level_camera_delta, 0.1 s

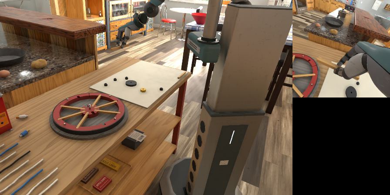R -118 316 1106, -26 91 -32, -77 0 64, 0, tips 16 37 124, 17 58 125, 7 45 63. Base. Camera 617, 2 49 87, 100 -5 0

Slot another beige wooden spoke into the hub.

R500500499500500500500t501514495i502485495m500500500 B507500569
